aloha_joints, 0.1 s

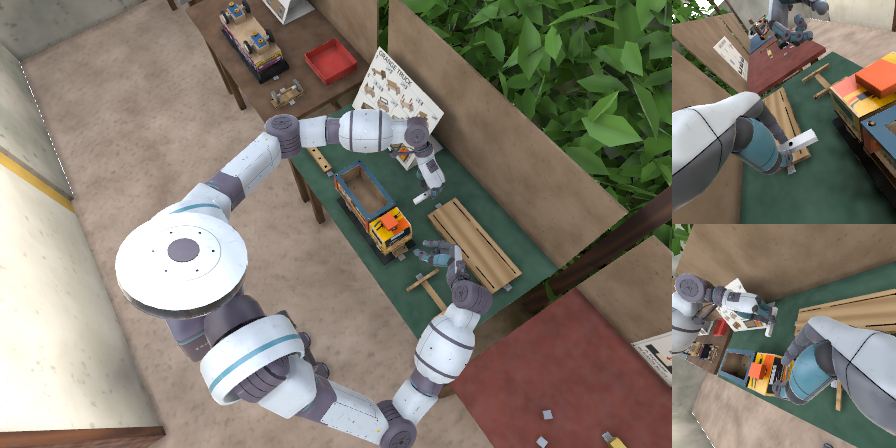R joints 37 37 -16 107 86 -77 53, 612 -118 248, -41 83 -38, 87 22 -44, 18, tips 22 31 153, 23 85 155, 9 54 93. L joints 83 31 -74 70 104 -66 -58, 789 72 161, 0 -2 -100, -5 100 -2, 2, tips 21 -43 153, 24 -76 155, 9 -55 79. Torso joints 543. Base. Camera 197 -449 1574, 16 39 -91, 84 -54 -9
[1.441, 0.543, -1.288, 1.223, 1.810, -1.154, -1.011, 0.02, 0.021, -0.043, 0.153, 0.024, -0.076, 0.155, 0.009, -0.055, 0.079, 0.642, 0.640, -0.279, 1.861, 1.498, -1.352, 0.926, 0.15, 0.022, 0.031, 0.153, 0.023, 0.085, 0.155, 0.009, 0.054, 0.093, 0.543, 0.000, 0.000, 0.000]

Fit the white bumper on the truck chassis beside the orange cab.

[1.470, 0.519, -1.297, 1.210, 1.818, -1.163, -0.999, 0.00, 0.023, -0.056, 0.149, 0.026, -0.061, 0.151, 0.009, -0.055, 0.079, 0.668, 0.603, -0.319, 1.839, 1.437, -1.350, 1.196, 0.16, 0.021, 0.031, 0.153, 0.023, 0.085, 0.155, 0.008, 0.054, 0.093, 0.543, 0.000, 0.000, 0.000]
